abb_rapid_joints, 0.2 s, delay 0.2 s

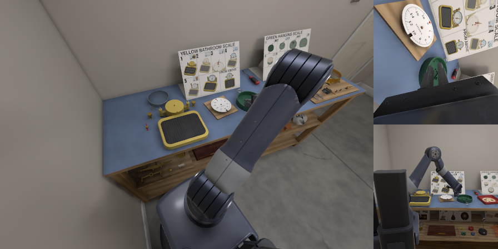R joints 75 45 92 -94 -45 145, 352 -488 103, 80 -25 -54, 52 -16 84, 12. Torso joints 476. Base. Camera 5 114 675, 53 -31 -79, -51 -86 0
MoveAbsJ [75.3,45.1,91.5,-93.8,-45.5,144.6], vmax, fine, tool0;
g_MoveTo 12.5;
Set_torso [476.2];
Set_base [0.0,0.0,0.0];

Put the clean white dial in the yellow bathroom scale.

MoveAbsJ [76.9,49.7,89.7,-97.5,-56.8,137.9], vmax, fine, tool0;
Set_base [0.0,0.2,0.0];
